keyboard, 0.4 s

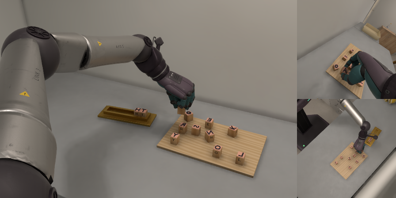R 93 506 830, 7 98 20, 95 0 -30, 8, tips 15 29 124, 16 62 126, 7 44 67, -10 40 60, -21 40 53. Base. Camera 589, -1 50 87, 100 2 0

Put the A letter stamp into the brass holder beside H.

> a60 r12 w23 q32 l3 x8 middle 0 0 -3 ring 0 1 -1 little 0 1 -2
